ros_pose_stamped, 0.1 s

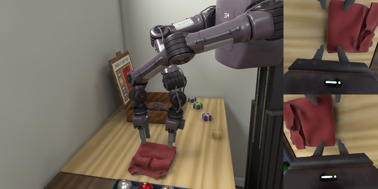R 378 53 53, 15 4 -99, -44 -89 -10, 45. L 488 0 55, -9 13 -99, 43 90 7, 45. Base. Camera 546 934 604, -6 -94 -33, -99 9 -8
right_pose: {position: {x: 0.3781, y: 0.0533, z: 0.0532}, orientation: {x: -0.970, y: 0.228, z: -0.071, w: 0.036}}
right_gripper: {position: 0.0450}
left_pose: {position: {x: 0.4882, y: 0.0003, z: 0.0554}, orientation: {x: -0.220, y: -0.972, z: -0.052, w: 0.060}}
left_gripper: {position: 0.0450}
base: {forward: 0.0000, left: 0.0000, turn_left: 0.000}

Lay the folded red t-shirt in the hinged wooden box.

right_pose: {position: {x: 0.3777, y: 0.0539, z: 0.0524}, orientation: {x: -0.970, y: 0.228, z: -0.071, w: 0.036}}
left_pose: {position: {x: 0.4885, y: 0.0010, z: 0.0540}, orientation: {x: -0.220, y: -0.972, z: -0.052, w: 0.060}}
